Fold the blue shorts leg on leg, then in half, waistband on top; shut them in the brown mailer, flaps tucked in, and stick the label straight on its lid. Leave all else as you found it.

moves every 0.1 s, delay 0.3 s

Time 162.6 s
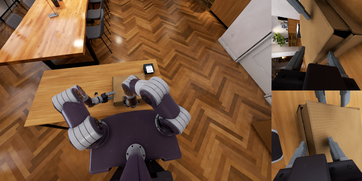C563 R472728339460583540489453587064e495611315 L443725354571545553463589474067e409631311

R501504499
R501506499499500500503
R501507499501501500500
R501507499502500500500
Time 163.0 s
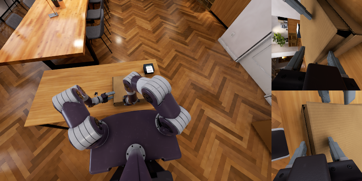C563 R472729338461587531487462592064e497609318 L443725354571545553463589474067e409631311

R501507499502500501500
R501507499502500501500
R501507499502500500500
R501507499502500500500
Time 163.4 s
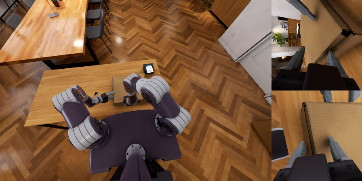C563 R472732338461586533488460591067e496613317 L443725354571545553463589474067e409631311

R500507500502500500500
R500506500502500500500
R500505500
R500504499501500501500
